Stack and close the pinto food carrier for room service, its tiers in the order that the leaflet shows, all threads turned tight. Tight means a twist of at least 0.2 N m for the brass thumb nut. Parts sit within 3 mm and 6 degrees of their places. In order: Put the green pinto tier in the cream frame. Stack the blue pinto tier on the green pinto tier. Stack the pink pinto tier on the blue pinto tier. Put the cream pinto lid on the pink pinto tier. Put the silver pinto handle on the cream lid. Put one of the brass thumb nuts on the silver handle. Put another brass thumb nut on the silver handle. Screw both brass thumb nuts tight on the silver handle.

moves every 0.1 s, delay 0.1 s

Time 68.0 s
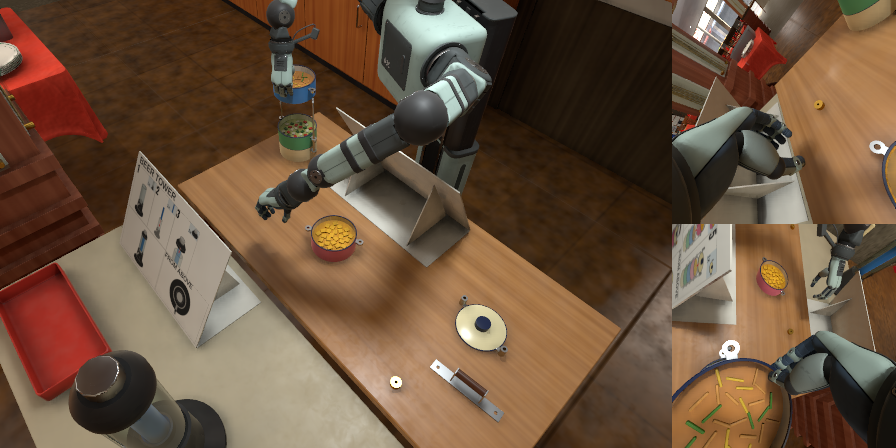C551 R472679515506593536490537407000t513532604i517542605m503541604r490539603e480592581 L468710428501600500583500444030t513482604i518439605m503439605r489439602e539614403

R501498501501500500500
hold
R501499501
hold
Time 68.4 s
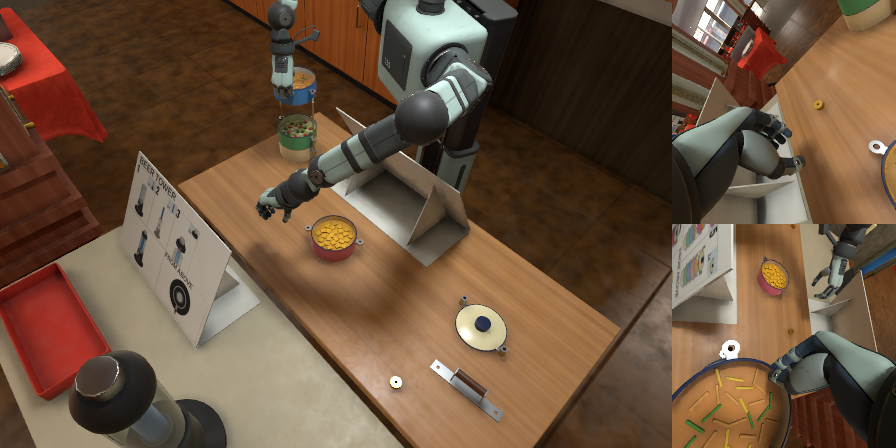C551 R472679515506593536490537408000t513532604i517542605m503541604r490539603e480592581 L468710428500600500583500444030t513482604i518439605m503439605r489439602e539614403

hold
R501500500
R501503500501501499500
R501505500
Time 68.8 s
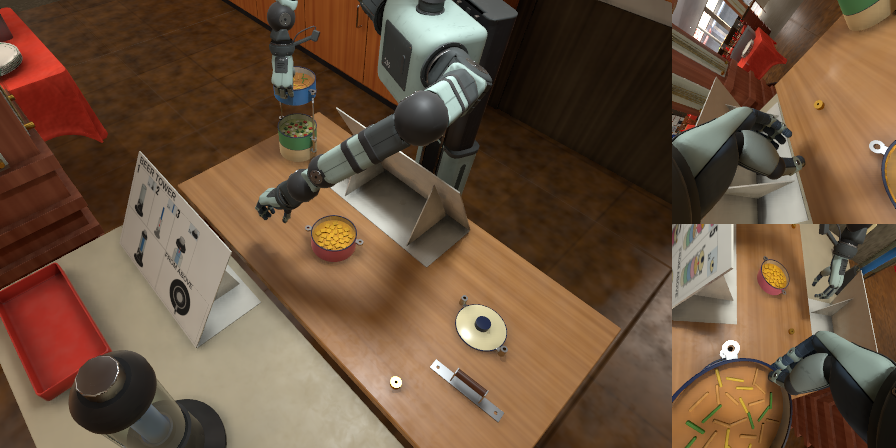C551 R472679515507593536490537408000t513532604i517542605m503541604r490539603e480593580 L468710428501600500583500444030t513482604i518439605m503439605r489439602e539614403

R500506500501501499500
R501505501
R501504501
R501504501
